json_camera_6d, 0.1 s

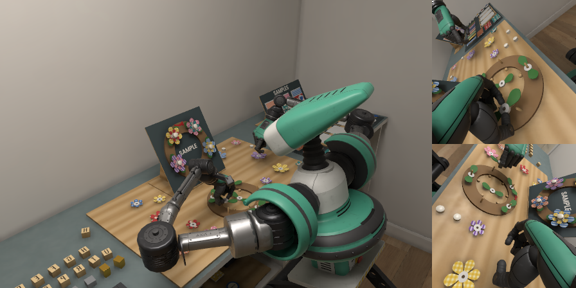R 217 31 1518, 16 84 52, -82 40 -40, 17, tips 17 24 106, 17 70 108, 6 43 74, -10 41 66, -21 39 59. L 33 209 1286, 2 89 46, -62 37 -69, 7, tips 17 -30 106, 18 -60 108, 7 -43 71, -10 -40 63, -21 -39 57. Base. Camera 829, -2 -89 -45
{"right": {"position": [0.217, 0.031, 1.518], "rotation": [0.547, 0.364, -0.754, -0.822, 0.404, -0.401], "gripper": 0.017, "thumb": [0.017, 0.024, 0.106], "index": [0.017, 0.070, 0.108], "middle": [0.006, 0.043, 0.074], "ring": [-0.010, 0.041, 0.066], "little": [-0.021, 0.039, 0.059]}, "left": {"position": [0.033, 0.209, 1.286], "rotation": [0.782, 0.273, -0.560, -0.623, 0.374, -0.687], "gripper": 0.007, "thumb": [0.017, -0.030, 0.106], "index": [0.018, -0.060, 0.108], "middle": [0.007, -0.043, 0.071], "ring": [-0.010, -0.040, 0.063], "little": [-0.021, -0.039, 0.057]}, "base": [0.000, 0.000, 0.000]}

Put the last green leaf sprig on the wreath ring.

{"right": {"position": [0.217, 0.031, 1.518], "rotation": [0.549, 0.364, -0.752, -0.821, 0.406, -0.402], "gripper": 0.017, "thumb": [0.017, 0.023, 0.106], "index": [0.017, 0.070, 0.108], "middle": [0.006, 0.043, 0.074], "ring": [-0.010, 0.041, 0.065], "little": [-0.021, 0.039, 0.059]}, "left": {"position": [0.036, 0.209, 1.287], "rotation": [0.778, 0.274, -0.565, -0.628, 0.380, -0.679], "gripper": 0.006, "thumb": [0.017, -0.030, 0.106], "index": [0.018, -0.059, 0.107], "middle": [0.007, -0.043, 0.072], "ring": [-0.010, -0.041, 0.063], "little": [-0.021, -0.039, 0.058]}, "base": [0.000, 0.000, 0.000]}
